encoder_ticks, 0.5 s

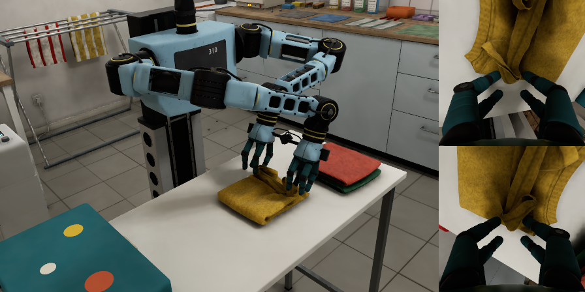R joints 91 -14 -114 53 97 -92 -40, 482 24 50, 0 -38 -92, -28 89 -37, 33, tips 19 -24 131, 19 25 131, -19 23 131, -19 -23 131. L joints 78 42 -99 130 -108 61 17, 318 14 51, 1 -38 -92, 28 -89 37, 33, tips 18 25 132, 19 -25 131, -19 -23 131, -19 23 131. Torso joints 663. Base. Camera 1085 -723 688, -69 55 -47, 65 76 -6
3085,1884,748,2650,3147,1007,1587,33,19,-24,131,19,25,131,-19,23,131,-19,-23,131,2937,2523,923,3529,815,2739,2237,33,18,25,132,19,-25,131,-19,-23,131,-19,23,131,663,0,0,2048

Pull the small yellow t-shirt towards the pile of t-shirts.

3125,2067,815,2869,3160,1140,1621,31,19,-24,131,19,24,131,-19,24,131,-19,-24,131,3023,2359,924,3456,907,2924,2318,32,18,24,131,19,-24,131,-19,-24,131,-19,24,131,663,0,0,2048
